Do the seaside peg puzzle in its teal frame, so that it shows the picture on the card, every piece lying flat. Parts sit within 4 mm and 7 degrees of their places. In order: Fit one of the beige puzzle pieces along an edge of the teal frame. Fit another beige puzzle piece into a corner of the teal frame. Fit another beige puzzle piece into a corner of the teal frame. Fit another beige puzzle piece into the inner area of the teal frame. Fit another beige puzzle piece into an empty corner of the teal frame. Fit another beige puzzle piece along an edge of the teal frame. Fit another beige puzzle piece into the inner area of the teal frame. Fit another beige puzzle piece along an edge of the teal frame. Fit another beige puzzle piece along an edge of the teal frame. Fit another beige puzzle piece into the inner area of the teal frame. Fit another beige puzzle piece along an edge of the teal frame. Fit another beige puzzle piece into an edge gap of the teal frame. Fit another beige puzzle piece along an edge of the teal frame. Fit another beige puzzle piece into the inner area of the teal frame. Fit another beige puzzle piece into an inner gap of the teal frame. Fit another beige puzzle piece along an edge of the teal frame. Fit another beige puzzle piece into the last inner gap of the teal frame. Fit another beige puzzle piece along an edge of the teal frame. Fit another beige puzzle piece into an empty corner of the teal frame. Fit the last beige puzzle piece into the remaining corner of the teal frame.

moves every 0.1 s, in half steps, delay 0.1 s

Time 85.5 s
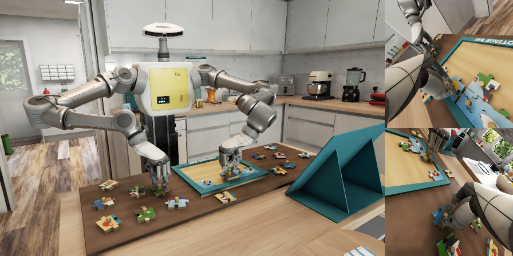C514 R467591429500600500587500451010t515532635i517570635m507547580r490543571e359531460 L530588444497600500599503511001t516462634i517438636m507452573r489455565e585526525

R501506504 L501508502
Rt501505500i500496500
Rt501505500i500494500
R501498502t501505500i501493500 L499498504
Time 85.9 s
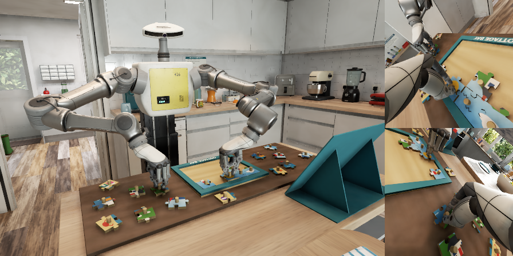C514 R467592429500600500587500451001t516538635i517565636m507547580r490543571e359532461 L531590444497600500599503511001t516462634i517438636m507452573r489455565e585526525

Rt501505500
Rt501504498i501495498m500500499
Rt501506497i501494497m500500497r500501497
R499494502m500500496r500500497
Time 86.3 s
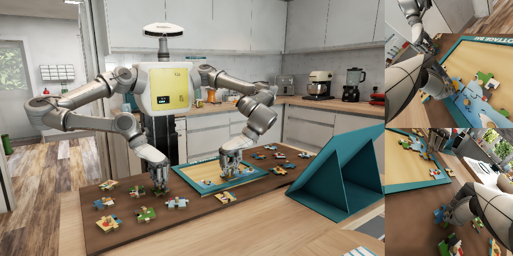C514 R468592429500600500587500451000t517539634i517563636m507547579r490543570e359532460 L531590444497600500599503511001t516462634i517438636m507452573r489455565e585526525

R499488502i500495498r500500497
R501478502t500505499m500500497r500500497
R501476504m500500497
R501482504
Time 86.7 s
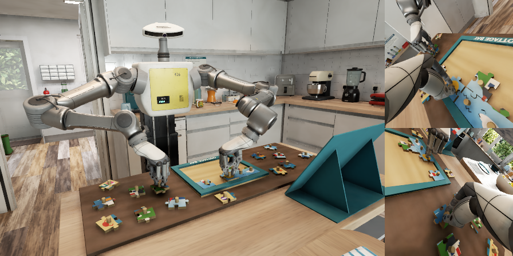C514 R467589429500600500587500451000t517539634i517563635m507547575r490544566e359530460 L530590444497600500599503511001t516462634i517438636m507452573r489455565e585526525

Rm500500497r500501498
hold
hold
L501502502498500499500t500497499i500503499
R501496502 L501508504t500501500i500501500
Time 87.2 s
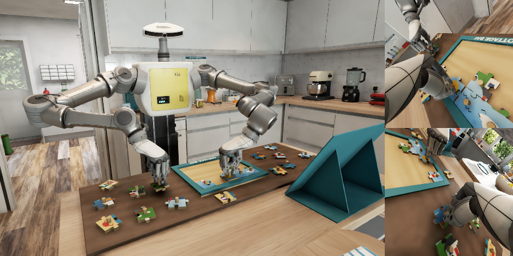C514 R467588429500600500587500451000t517539634i517563635m507547572r489545564e359530460 L531590444497600500599503511001t516462634i517438636m507452573r489455565e585527525

R501486502 L501508504i500499500
R501476502500498500500 L499504504
R512466511500492500500 L501498502t500501500i500498500
R527462524500482500500 L501492504
